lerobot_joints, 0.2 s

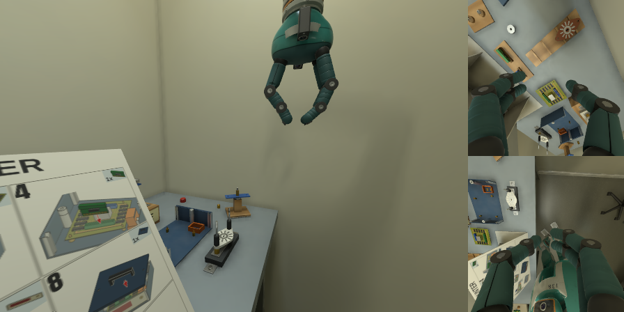R joints 106 70 -68 104 -68 101 3, 422 -209 321, 0 0 -100, -55 -83 0, 14, tips 0 -16 146, 12 15 146, -12 15 147. L joints 102 79 -91 96 -74 83 46, 474 331 196, -1 1 -100, 99 17 -1, 64, tips 0 41 145, 12 -40 147, -12 -40 147. Torso joints 481. Base. Camera 196 -27 280, 95 -29 -11, -29 -96 0
{"right_j1.pos": 106.0, "right_j2.pos": 70.4, "right_j3.pos": -68.1, "right_j4.pos": 103.5, "right_j5.pos": -68.3, "right_j6.pos": 101.3, "right_j7.pos": 3.3, "right_grip.pos": 11, "right_thumb_x.pos": 0.0, "right_thumb_y.pos": -16.1, "right_thumb_z.pos": 145.7, "right_index_x.pos": 11.5, "right_index_y.pos": 14.8, "right_index_z.pos": 146.3, "right_middle_x.pos": -11.5, "right_middle_y.pos": 15.4, "right_middle_z.pos": 146.9, "left_j1.pos": 102.1, "left_j2.pos": 78.5, "left_j3.pos": -91.3, "left_j4.pos": 95.7, "left_j5.pos": -74.1, "left_j6.pos": 82.5, "left_j7.pos": 45.9, "left_grip.pos": 51, "left_thumb_x.pos": 0.0, "left_thumb_y.pos": 41.0, "left_thumb_z.pos": 145.4, "left_index_x.pos": 11.5, "left_index_y.pos": -39.8, "left_index_z.pos": 146.5, "left_middle_x.pos": -11.5, "left_middle_y.pos": -39.8, "left_middle_z.pos": 146.6, "t1.pos": 481.3, "forward.pos": 0.0, "left.pos": 0.0, "turn_left.pos": 0.0}

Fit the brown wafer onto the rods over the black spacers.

{"right_j1.pos": 106.0, "right_j2.pos": 70.3, "right_j3.pos": -68.2, "right_j4.pos": 103.4, "right_j5.pos": -68.2, "right_j6.pos": 101.4, "right_j7.pos": 3.3, "right_grip.pos": 11, "right_thumb_x.pos": 0.0, "right_thumb_y.pos": -16.1, "right_thumb_z.pos": 145.7, "right_index_x.pos": 11.5, "right_index_y.pos": 15.1, "right_index_z.pos": 147.1, "right_middle_x.pos": -11.5, "right_middle_y.pos": 15.3, "right_middle_z.pos": 147.0, "left_j1.pos": 101.2, "left_j2.pos": 78.3, "left_j3.pos": -93.5, "left_j4.pos": 92.9, "left_j5.pos": -74.4, "left_j6.pos": 80.6, "left_j7.pos": 65.7, "left_grip.pos": 51, "left_thumb_x.pos": 0.0, "left_thumb_y.pos": 41.6, "left_thumb_z.pos": 145.4, "left_index_x.pos": 11.5, "left_index_y.pos": -40.5, "left_index_z.pos": 146.5, "left_middle_x.pos": -11.5, "left_middle_y.pos": -39.7, "left_middle_z.pos": 146.6, "t1.pos": 481.6, "forward.pos": 0.0, "left.pos": 0.0, "turn_left.pos": 0.0}
